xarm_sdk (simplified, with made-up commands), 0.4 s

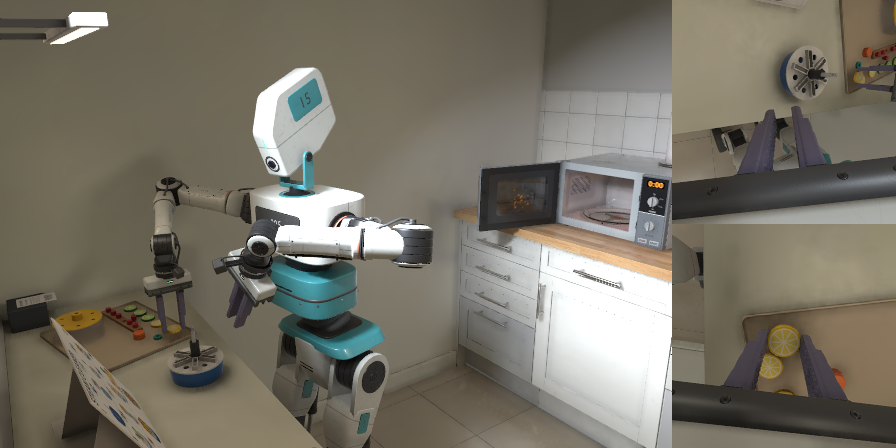R 359 -263 42, 0 0 -100, 99 -17 0, 43. L 394 163 225, 0 -52 -85, 0 -85 52, 22. Base. Camera 1006 1203 778, -64 -72 -27, -74 67 -3
right.set_servo_cartesian([358.7, -263.4, 42.1, -179.9, -0.2, 80.2])
right.set_gripper_position(287)
left.set_servo_cartesian([393.5, 162.6, 225.0, 148.7, 0.0, 0.3])
left.set_gripper_position(143)
base.move(0.0, 0.0, 0.0)

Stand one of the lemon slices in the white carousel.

right.set_servo_cartesian([376.5, -243.9, 116.2, -179.5, -10.9, 82.5])
right.set_gripper_position(273)
left.set_servo_cartesian([405.1, 97.2, 232.4, 144.9, -0.2, 0.3])
base.move(-0.1, 0.0, 0.0)
